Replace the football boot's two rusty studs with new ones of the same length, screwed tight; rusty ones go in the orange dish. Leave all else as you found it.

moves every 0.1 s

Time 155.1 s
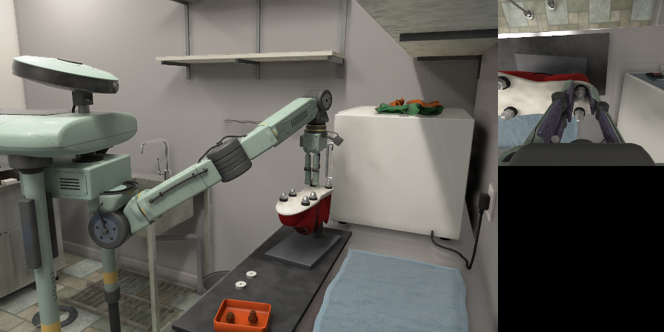C512 R554568541500600500540500592024e489543490

R500500500500447500500
R500500500500447500500
R500500500500447500500
R500500500500448500500
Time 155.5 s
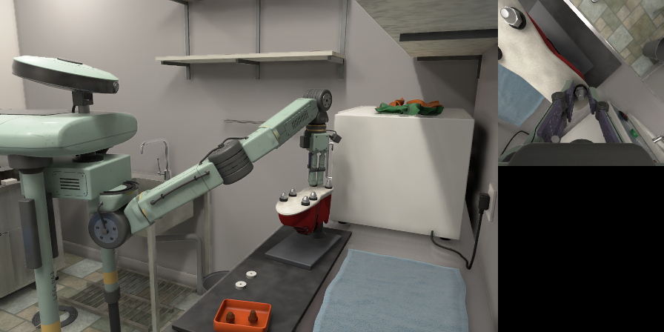C512 R554568541500600500465500594024e490545490

R500500500500447500500
R500500500500446500500
R500500500500447499500
R500500500500447500500
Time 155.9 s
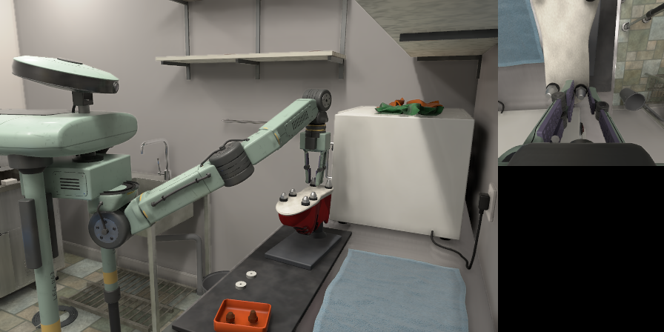C512 R554568541500600500409500541024e491546489

R500500500500447500500
R500500500500448500500
R500500500500446500500
R500500500500446500500
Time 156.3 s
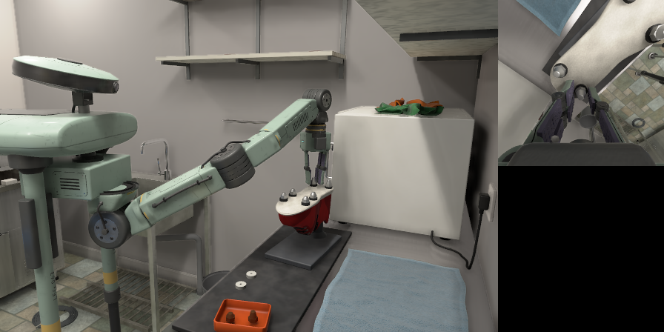C512 R554568541500600500406500466024e492547490

R500500500500447500500e499498500
R500500500500447500500
R500499500500449500500
R500500500500454500500
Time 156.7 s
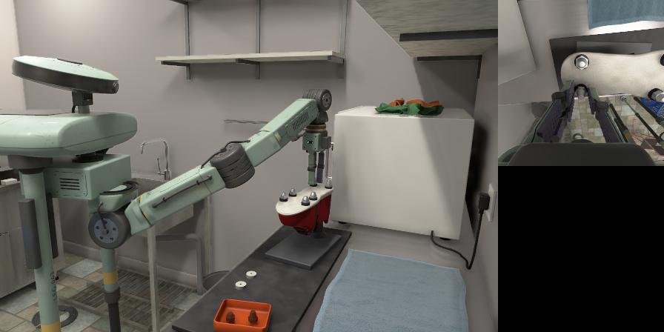C512 R554568541500600500448500415024e492547490

R500500500500461500500e499498500
R500500500500471500500
R500500500500481500488
hold
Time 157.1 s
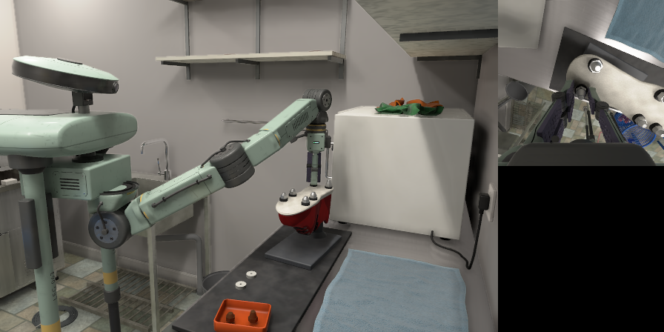C512 R554568541500600500491500400022e491547490

R500500500500500500500
R500499500500507500500
R500499500500513500500
R500499500500523500500
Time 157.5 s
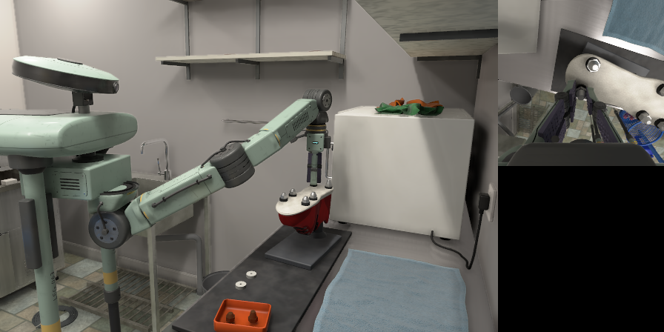C512 R554568541500600500477500403017e491547490

R500499500500533500494
R500499500500544500500
R500499500500552500500
R500499500500554500500
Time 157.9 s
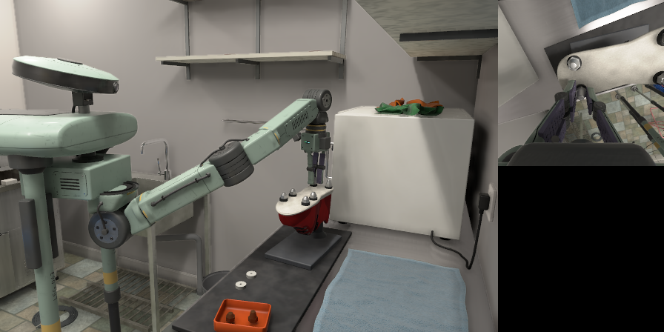C512 R554568541500600500422500437017e491546489

R500499500500556500500
R500499500500555500500
R500499500500556500500
R500499500500555500500
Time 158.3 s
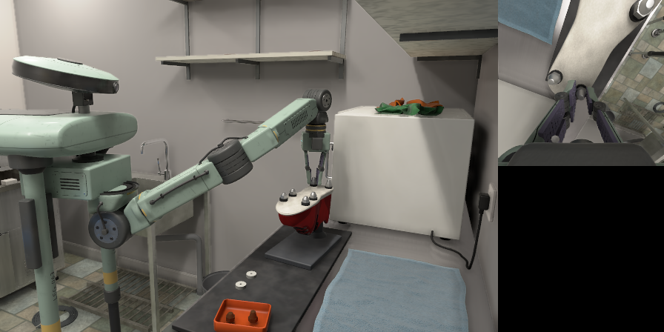C512 R554568541500600500401500512017e490544489

R500499500500555500500
R500499500500556500500
R500499500500555500500
R500499500500555500500
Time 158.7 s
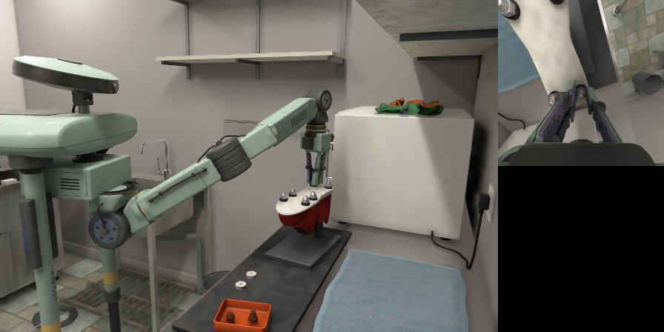C512 R554568541500600500441500580017e489543489

R500499500500555500500
R500499500500556500500
R500499500500555500500
R500499500500556500500
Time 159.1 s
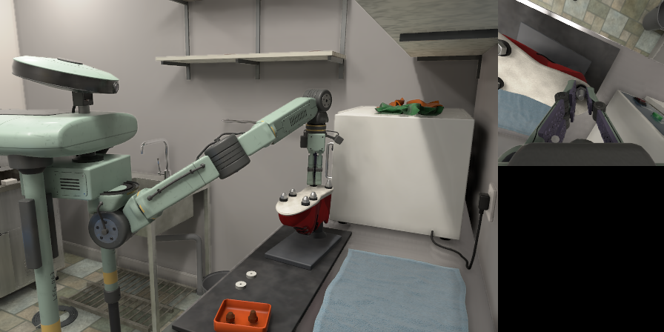C512 R554568541500600500517500599017e488541490

R500499500500555500500
R500499500500556500500
R500499500500556500500
R500499500500556500500
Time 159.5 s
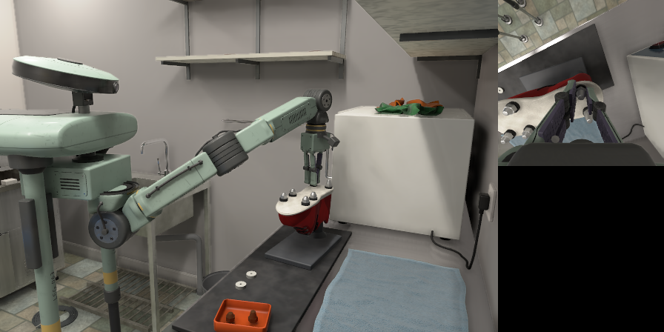C512 R554568541500600500583500556017e487539490

R500499500500556500500e501500500
R500499500500556500500
R500499500500554500500e501501500
R500499500500551500500
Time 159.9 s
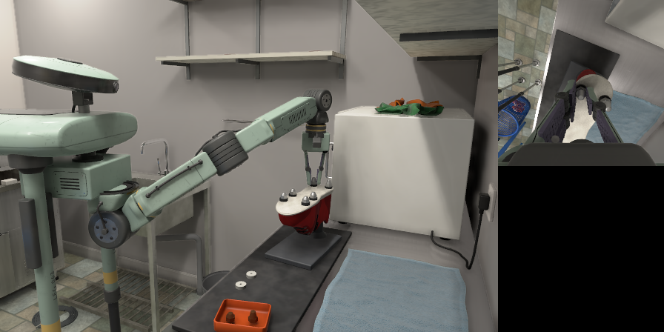C512 R554568541500600500598500479017e487539490

R500499500500544500500
R500499500500533500500e501501501
R500499500500522500510
R500499500500512500507
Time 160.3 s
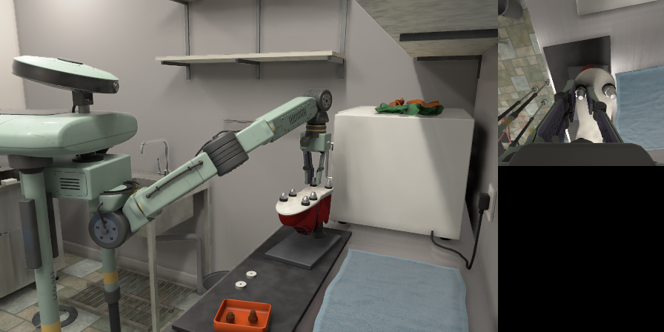C512 R554568541500600500580500440021e487539490

hold
hold
hold
hold
R500500500500486500500
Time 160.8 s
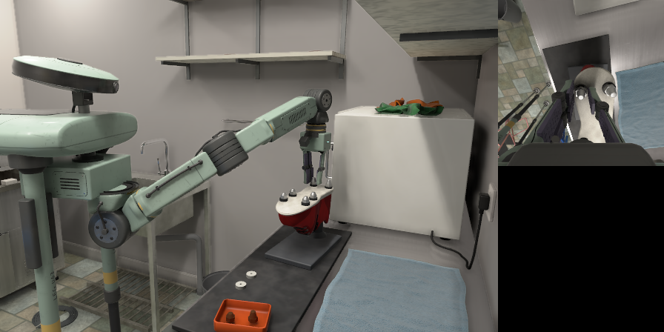C512 R554568541500600500579500439024e487539490

R500500500500471500500
R500501500500459500500
R500500500500453500500
R500500500500449500500
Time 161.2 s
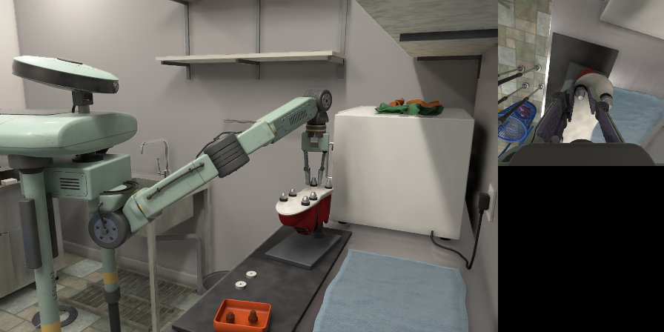C512 R554568541500600500598500479024e488540490

R500500500500449500500
R500500500500449500500
R500500500500448500500
R500500500500449500500
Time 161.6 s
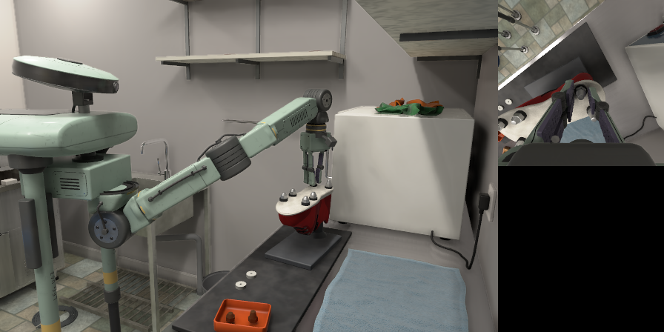C512 R554568541500600500582500558024e489542490

R500500500500448500500
R500500500500448500500
R500500500500449500500
R500500500500449500500
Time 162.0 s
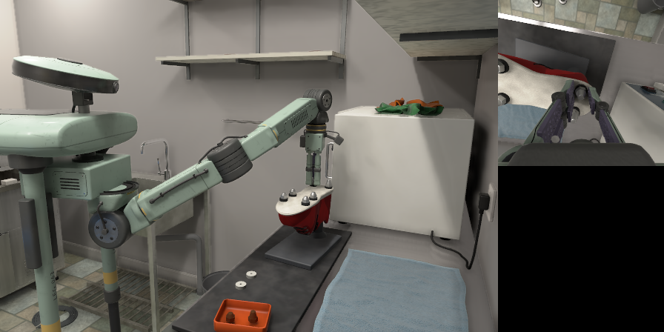C512 R554568541500600500520500598024e490544490

R500500500500450500500
R500500500500450500500
R500500500500450500500
R500500501500454500500
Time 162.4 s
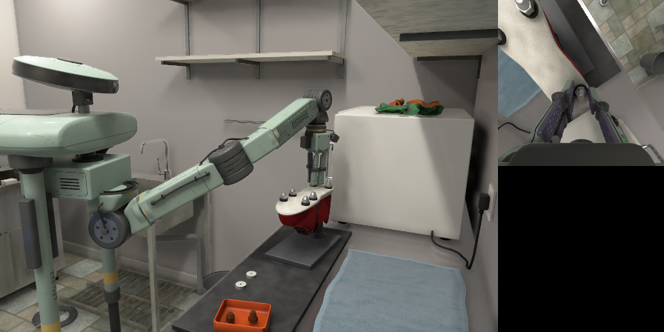C512 R554568541500600500449500586024e491545490

R500500501500461500500
R500500500500472500500
R500500500500483500476
hold
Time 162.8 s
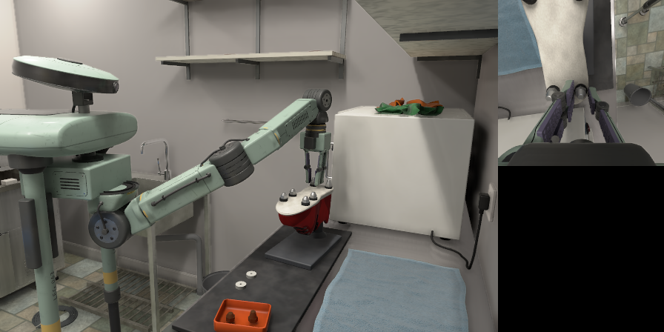C512 R554568541500600500418500557023e491546490

R500500500500500500500
R500500500500506500500
R500500500500512500500
R500500500500522500500
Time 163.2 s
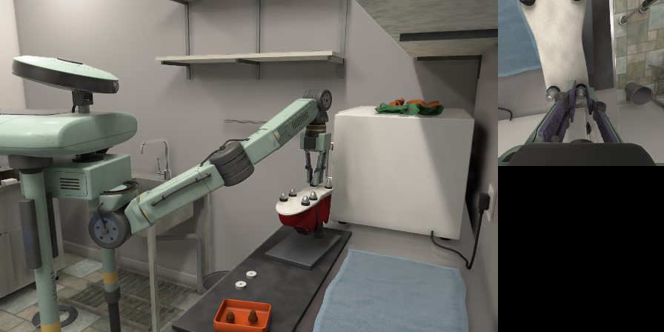C512 R554568541500600500422500563017e491546490

R500500500500531500500
R500500500500541500500
R500500500500547500500
R499500500500551500500
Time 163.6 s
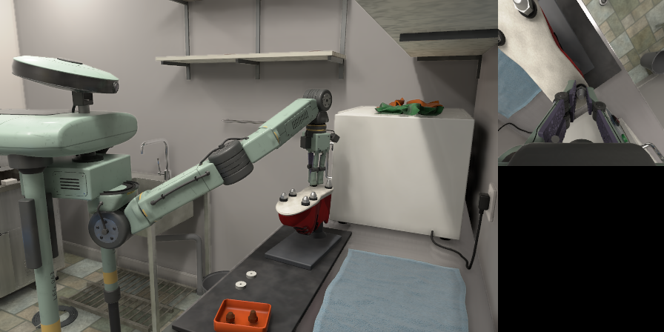C512 R554568541500600500467500594016e490545490

R499500500500552500500
R499500500500551500500
R499500501500552500500
R500500501500552500500
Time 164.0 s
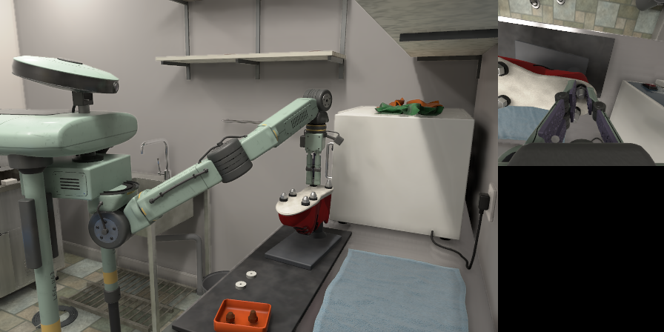C512 R554568541500600500532500595016e490543490

R500500501500551500500
R500500501500548500500
R500500500500545500500
R500500500500538500500
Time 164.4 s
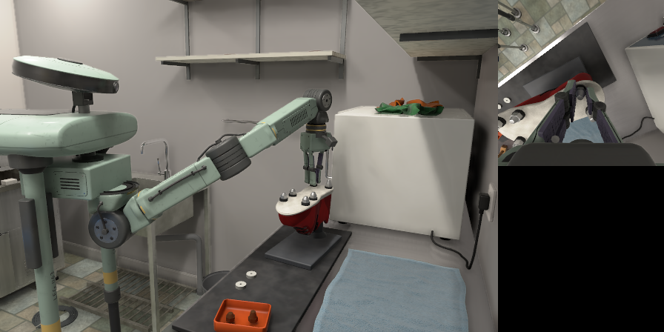C512 R554568541500600500589500546017e489542490

R499500500500534500500
R499500500500528500500
R499500500500524500500
R500500501500520501500
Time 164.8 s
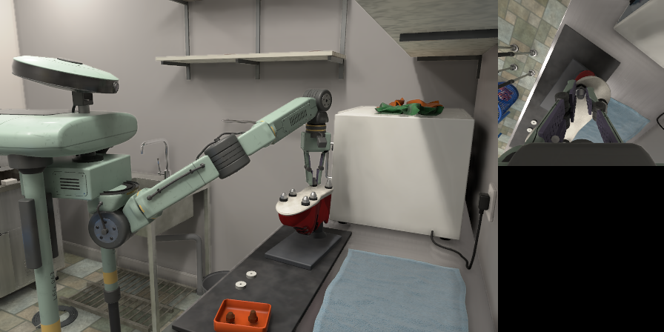C512 R554568541500600500600500509016e488541489

R500500501500517501500
R500500502500513500500
R500500502501511499500
R500500501501507500500
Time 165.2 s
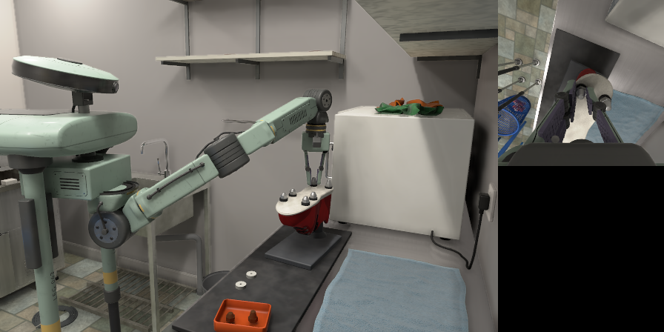C512 R554568541500600500599500487017e488540490

hold
hold
R500500500500500500500
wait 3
R500500500500500500510
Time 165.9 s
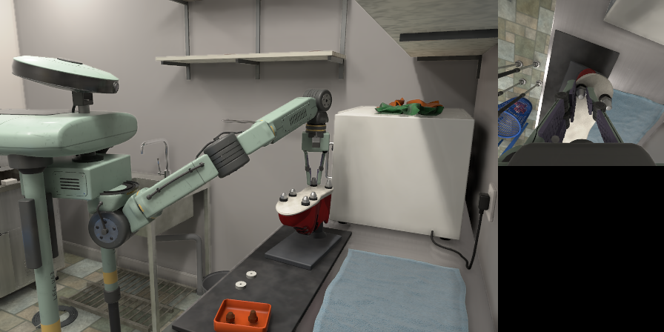C512 R554568541500600500599500486017e488540489

hold
hold
hold
hold
hold
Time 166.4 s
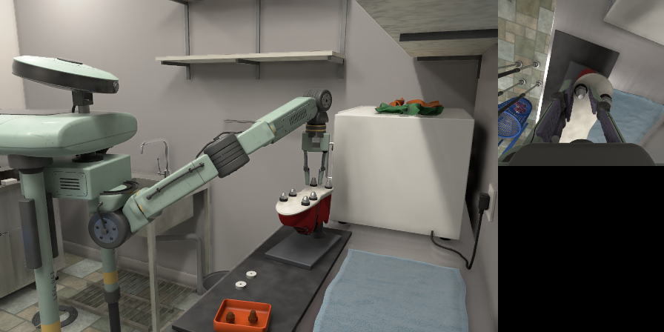C512 R554568541500600500599500486027e488540489

R500490501500502499500
R498481501501502498540
R490476498501497498540e496494495
R480478493501492499540e497497482
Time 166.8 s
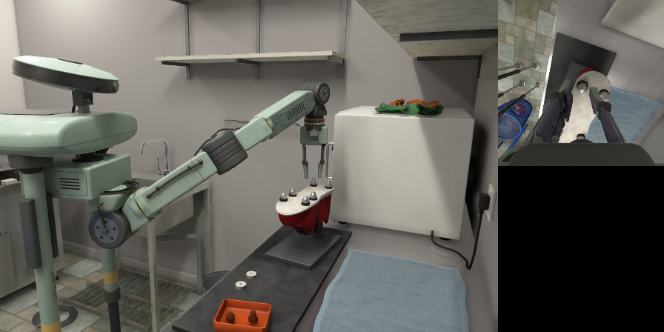C512 R552561541502600501599498486032e486538490

R470486488500487499538e495497467
R463494486499484500500e492497460
R464498487499485501500
R468499489499487502500
